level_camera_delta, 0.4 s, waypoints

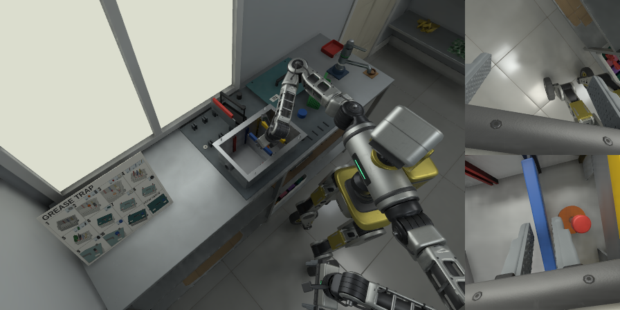R 146 1090 716, -26 92 30, 76 0 65, 22. L 249 956 98, -28 95 13, 21 -7 97, 110. Base. Camera 1219, 1 86 51, 100 -1 0

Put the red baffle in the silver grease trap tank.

R461420543500500500524 L501500500500500500500 B500500500
